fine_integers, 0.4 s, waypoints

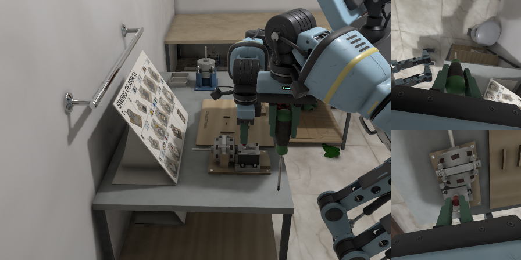R 489 58 102, 1 0 -100, -5 -100 0, 15. L 440 349 299, -1 0 -100, 99 -16 -1, 31. Base. Camera 596 1053 721, 3 -86 -51, -100 -2 -3
48866,5772,10224,-31383,855,-83,1536,43981,34910,29899,-23828,-20309,129,3101,0,0,0

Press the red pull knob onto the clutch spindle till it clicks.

48846,5806,9430,-31395,822,-99,46,43966,34902,29923,-23829,-20309,129,0,16,1,0
